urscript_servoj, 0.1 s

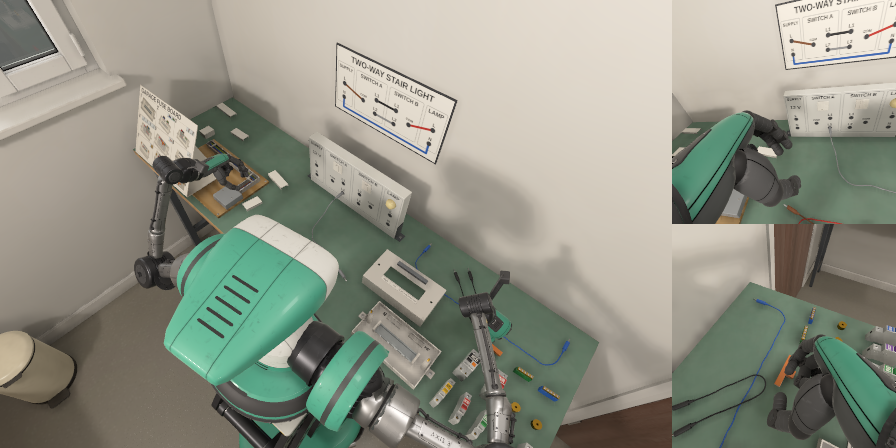R joints 66 88 -61 125 57 -87 140, 457 -397 175, 47 24 -85, 1 -96 -26, 14, tips 18 26 107, 17 67 108, 6 43 74, -10 40 66, -22 39 60. L joints -21 47 84 137 92 -94 36, 288 405 345, 34 -39 -86, -92 -34 -20, 35, tips 15 -21 124, 24 -72 126, 6 -71 126, -10 -40 66, -21 -39 59. Torso joints 291. Base. Camera -135 -278 1146, 48 35 -80, 61 -79 2
servoj([1.1562, 1.5343, -1.0716, 2.1784, 0.9881, -1.5127, 2.4373]) # right
rq_move(218) # right
set_thumb([0.018, 0.026, 0.107]) # right
set_index([0.017, 0.067, 0.108]) # right
set_middle([0.006, 0.043, 0.074]) # right
set_ring([-0.010, 0.040, 0.066]) # right
set_little([-0.022, 0.039, 0.060]) # right
servoj([-0.3739, 0.8155, 1.4606, 2.3967, 1.6086, -1.6362, 0.6220]) # left
rq_move(161) # left
set_thumb([0.015, -0.021, 0.124]) # left
set_index([0.024, -0.072, 0.126]) # left
set_middle([0.006, -0.071, 0.126]) # left
set_ring([-0.010, -0.040, 0.066]) # left
set_little([-0.021, -0.039, 0.059]) # left
set_torso([0.291])
set_base([0.000, 0.000, 0.0000])

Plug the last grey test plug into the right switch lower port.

servoj([1.1572, 1.5333, -1.0708, 2.1821, 0.9873, -1.5168, 2.4400]) # right
rq_move(217) # right
set_ring([-0.010, 0.040, 0.065]) # right
set_little([-0.021, 0.039, 0.060]) # right
servoj([-0.3735, 0.8125, 1.4620, 2.3940, 1.6096, -1.6372, 0.6174]) # left
set_middle([0.006, -0.071, 0.125]) # left
set_little([-0.021, -0.039, 0.060]) # left
set_base([-0.004, -0.047, -0.0150])
